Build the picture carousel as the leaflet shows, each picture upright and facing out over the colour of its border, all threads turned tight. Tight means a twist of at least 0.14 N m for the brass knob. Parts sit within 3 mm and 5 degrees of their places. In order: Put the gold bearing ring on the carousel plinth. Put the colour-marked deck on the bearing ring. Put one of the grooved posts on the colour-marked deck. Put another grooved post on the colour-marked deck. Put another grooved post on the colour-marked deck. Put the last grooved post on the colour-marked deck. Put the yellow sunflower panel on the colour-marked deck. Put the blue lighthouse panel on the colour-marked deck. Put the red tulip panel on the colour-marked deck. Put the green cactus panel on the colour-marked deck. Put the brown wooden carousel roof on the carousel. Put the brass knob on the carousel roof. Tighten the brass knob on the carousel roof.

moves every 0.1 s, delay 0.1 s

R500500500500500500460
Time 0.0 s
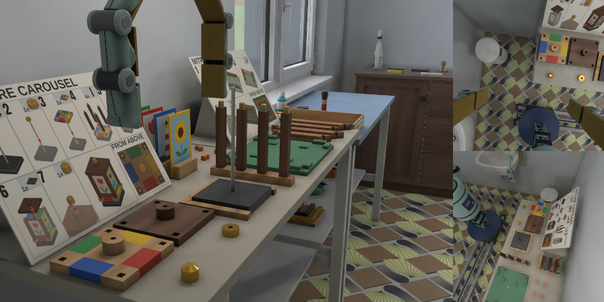C516 R485526381500600500543500590176e564353373

R500503504500498499460
R501507511499496498460
R501515522498491497460
R502522534498485495460
R503529543498478492460
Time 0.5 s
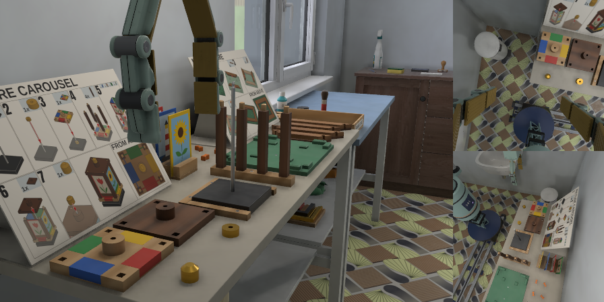C516 R486530387504600498533500594142e560355377

R504533549499471489460
R504535551501465486460
R504535552503462485460
R504534552506462485462
R504533554508462487500
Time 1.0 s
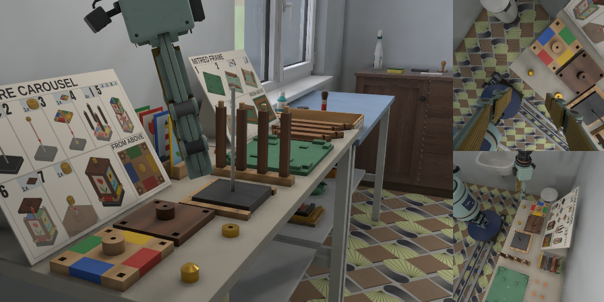C516 R488548414526596505474503596077e539371391

R502532551510465489500
R502529548510469491500
R502526539510475494500
R502523530509483497500
R503518519507490499500
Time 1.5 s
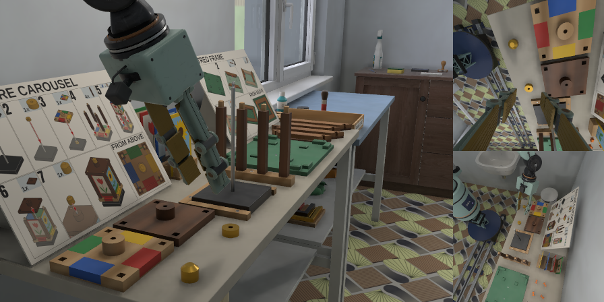C516 R490564439533589531428503569061e522387397

R503513510504495500500
R503508503
hold
R499500500
hold
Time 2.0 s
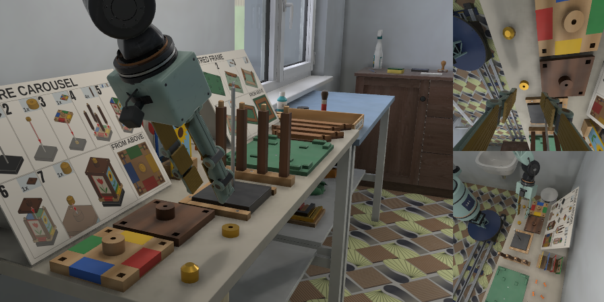C516 R491569443532587536424501565061e518392398

hold
R503504501
R507510502
R512521505
R517530506
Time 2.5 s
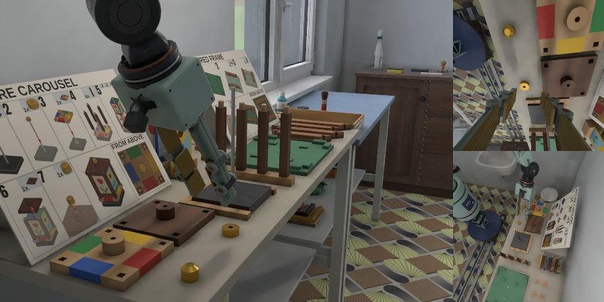C516 R492571443532587537424500565060e518392398

R519534508
R516529508
R512522507
R507515505
R503508503
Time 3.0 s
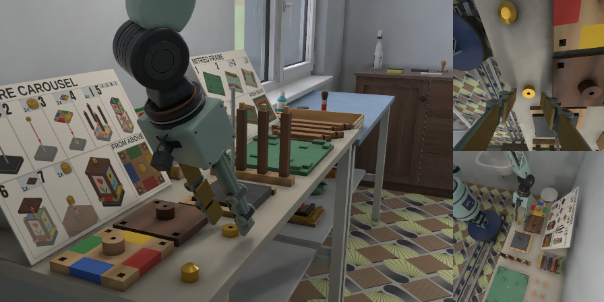C516 R501587448532587537424501565061e512402404

hold
hold
hold
R500500500
R500500500500500500460
hold
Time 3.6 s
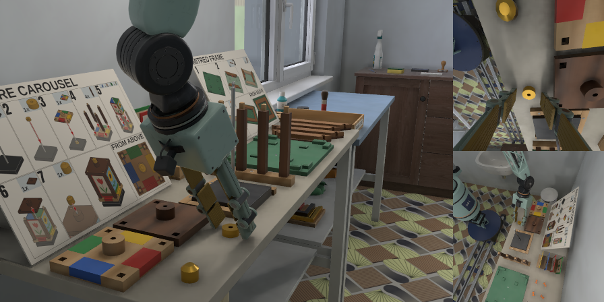C516 R501589448532587537424500565061e511403405

hold
hold
hold
hold
R500498500
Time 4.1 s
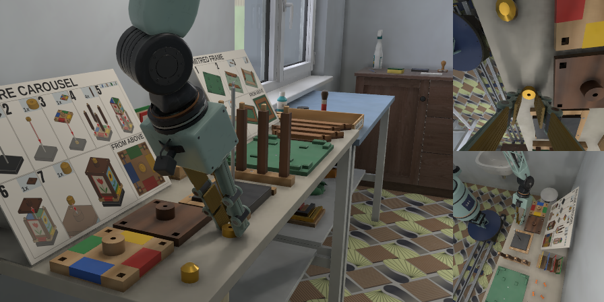C516 R501589448532587537424500565031e511403405

R500491500
R500482502
R500469508
R500458516
R500450523
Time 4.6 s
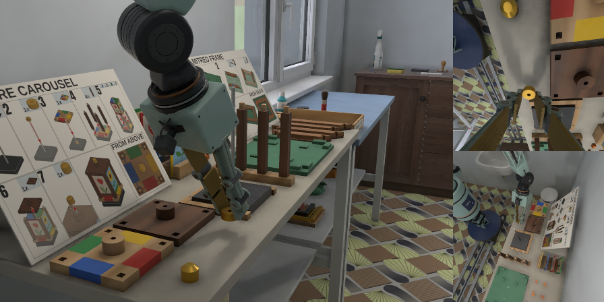C516 R501579450531588537423500564031e516397405

R499447527
R499445525
R499443521
R499443522
R501445526
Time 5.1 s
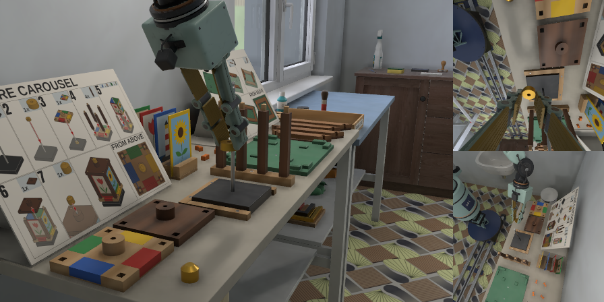C516 R501549463530588536424500565031e535379407

R501448532
R503453535
R502460535
R502467533
R502475528
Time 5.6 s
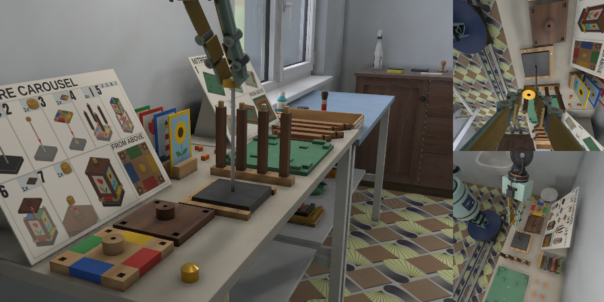C516 R502524480531588535424501565031e550368410

R502484522
R501496514
R500506508
R500511503
R500511501
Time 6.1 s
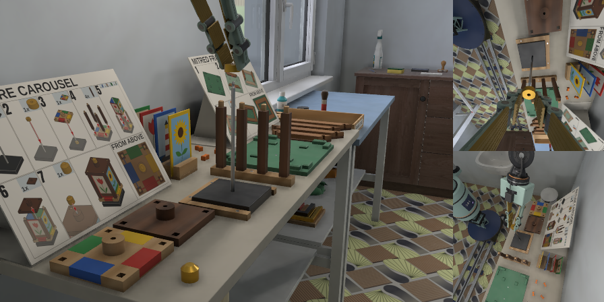C516 R502520489532588536424501565031e553367414

hold
hold
R500500499
hold
hold
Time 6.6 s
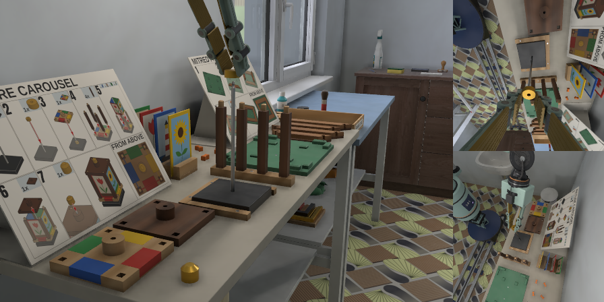C516 R502522489531587537424500565031e552369415

hold
R501500500
R502501501
R502502501
R500504500
R500505500
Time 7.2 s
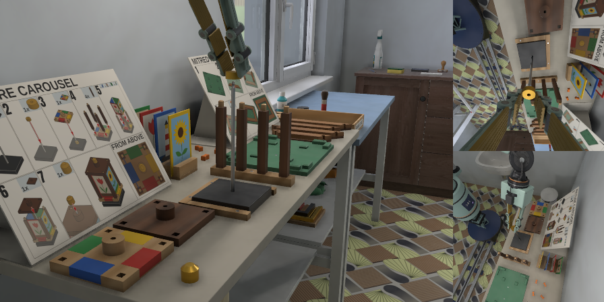C516 R503523489532587537424500565031e552369415

R500506500
R500506500
R500505500
R500505500
R500505500
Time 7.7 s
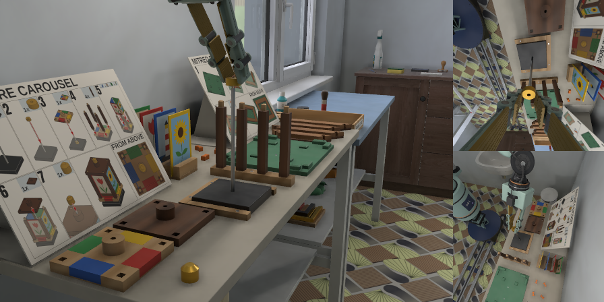C516 R503526489532587537424500565031e550370416

R499505500
R500505500
R500504500
hold
hold
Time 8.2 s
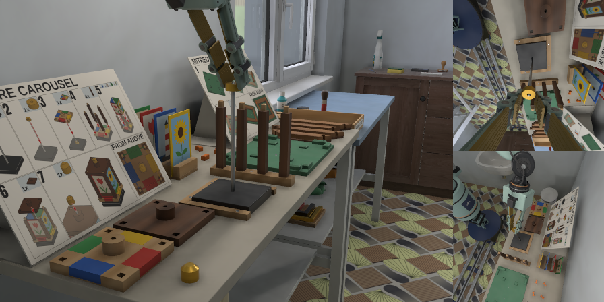C516 R503529489532587537424500565031e549371416

R500507500
R500515500
R500524500
R500528499
R500530500
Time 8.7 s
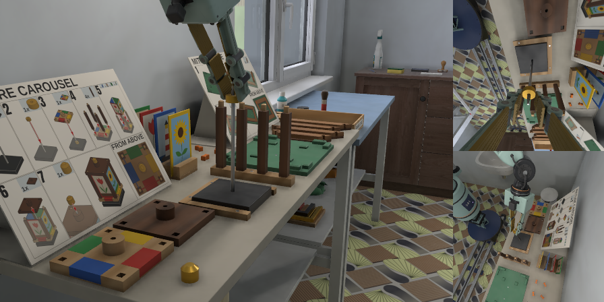C516 R503535489532587537424501565031e546374418

R500530500
R500529500
R500529500
R500529500
R500530499
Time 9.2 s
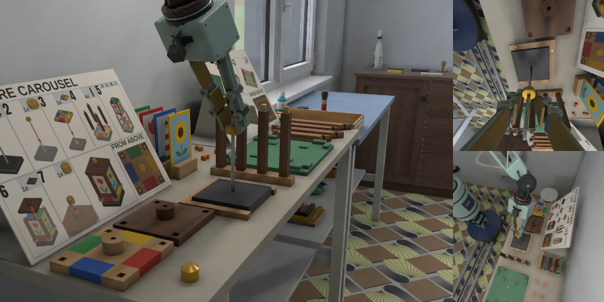C516 R503553489532587537424501565031e537383423

R500529500
R500529500
R500529500
R500530499
R500530499
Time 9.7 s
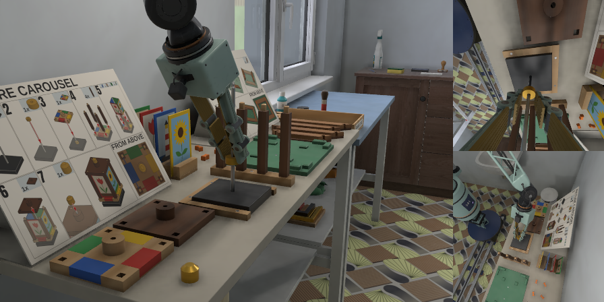C516 R503569489532587537424501565031e529393427

R500528500
R500523500
R500518500
R500513499
R500508500
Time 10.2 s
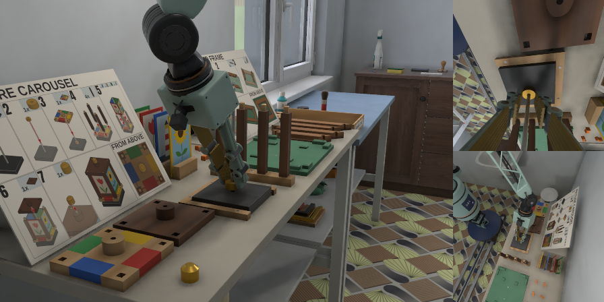C516 R503582489532587537424501565031e523402431

R500503500
hold
hold
R500500500
hold
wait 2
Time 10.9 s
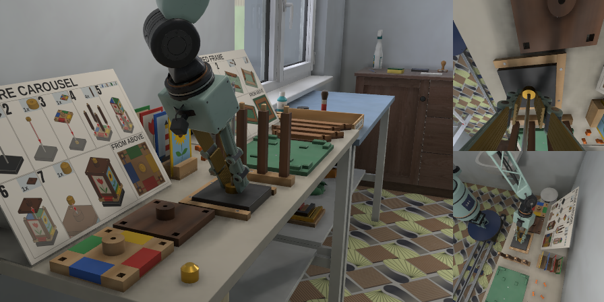C516 R503583489532587537424500565031e522404431

R500500500500500500529
hold
hold
hold
hold
hold
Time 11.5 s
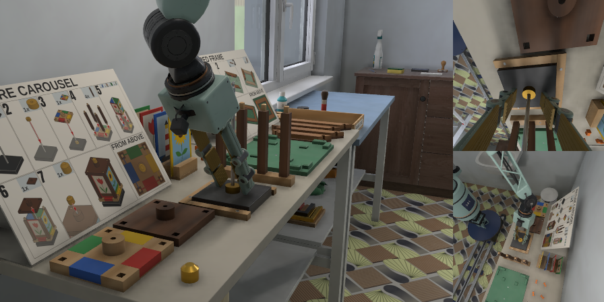C516 R503583489532587537424500565060e522404431

R499498499
R497491496
R493483492
R488475486
R481474477
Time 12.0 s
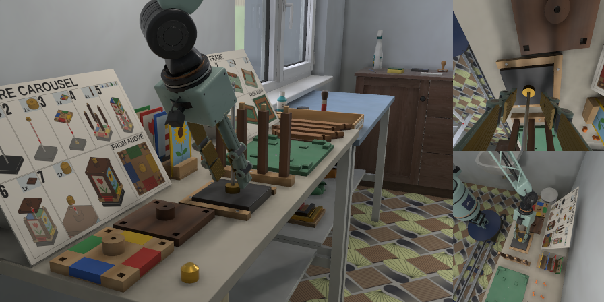C516 R501578486531587537424500565060e523401429

R472478466
R465486457
R461493453
R462496451
R462497451
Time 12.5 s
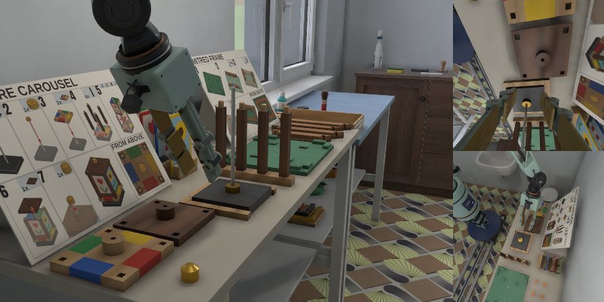C516 R484569466531587538424500565060e519396413

R462497450
R462498450
R462498450
R463498450
R465501451
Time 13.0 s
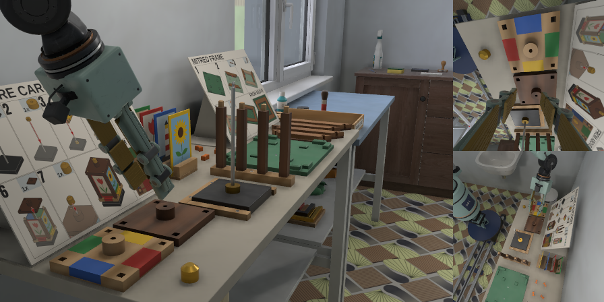C516 R464567439532587538424500565060e510401394

R468506455
R474510463
R482515474
R491518486
R498516497
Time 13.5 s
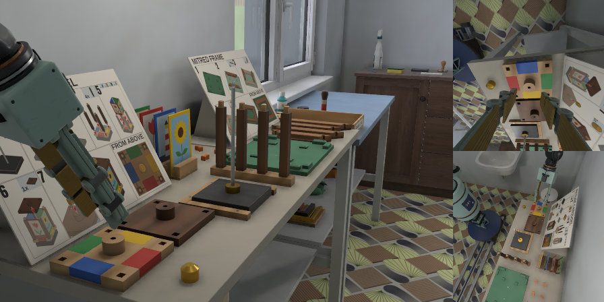C516 R450571419532587538424500565060e502409380

R502511502
hold
hold
R500500500
hold
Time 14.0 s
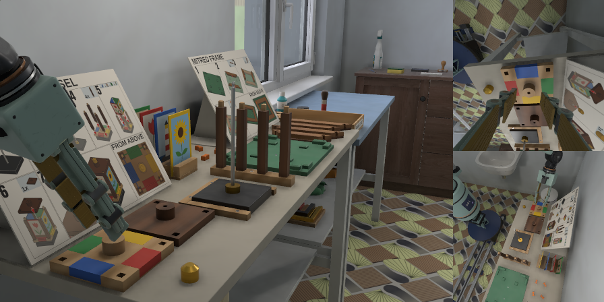C516 R450575419532587537424500565060e500412380

hold
R501505502
R503511505
R506517507
R507518508
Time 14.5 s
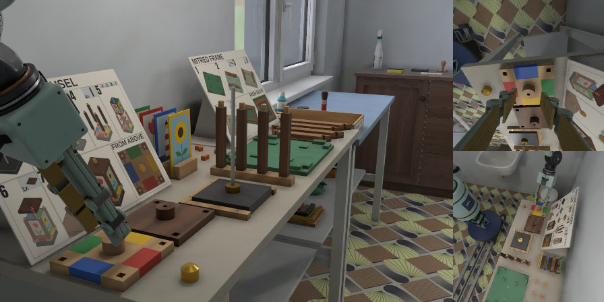C516 R451577420532587537424500565060e499413381

R506515507
R504510505
R502504502
hold
hold
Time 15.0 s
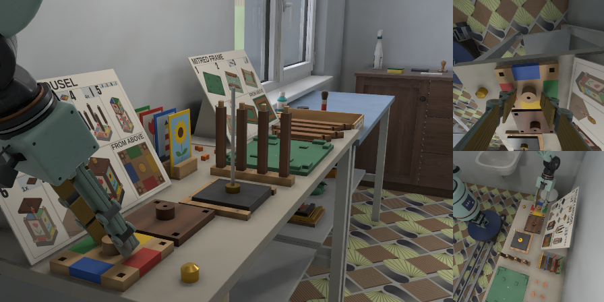C516 R454584423532587537424500565060e498416383

hold
R500500500500500500463
hold
hold
hold
hold
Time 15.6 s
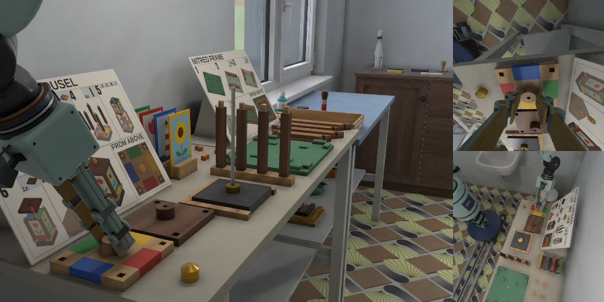C516 R454584423532587537424500565035e498416383

hold
R500496500
R500490501
R503480505
R509470512
R516462520
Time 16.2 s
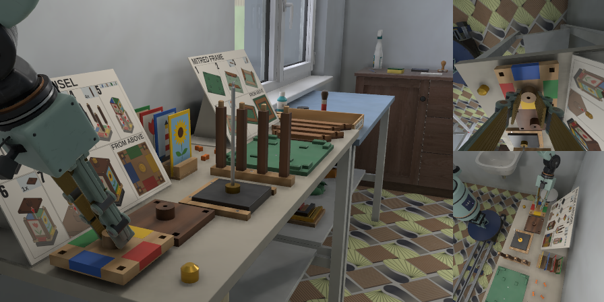C516 R454580424531587537424500565035e500413383

R521457527
R524455532
R525454534
R526455534
R526456534
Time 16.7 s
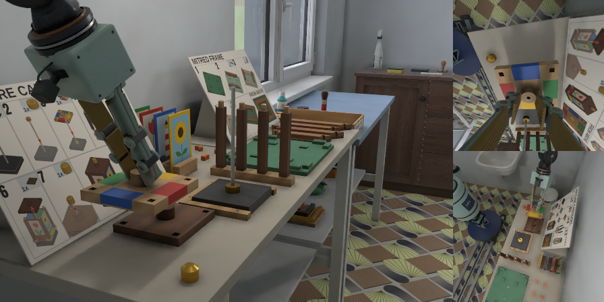C516 R464560437530588536423499564035e515394392

R526456535
R525456535
R525456535
R525455534
R526455534
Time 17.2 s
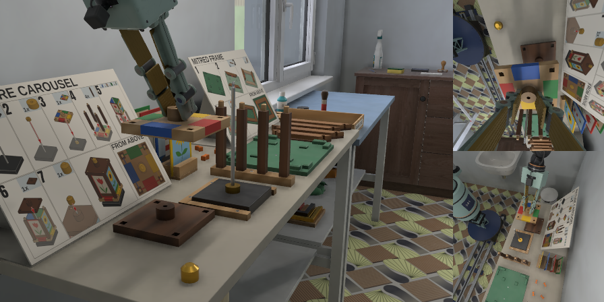C516 R478537455530588536424500564035e534377400

R526457535
R527462537
R528470539
R528482539
R526492535
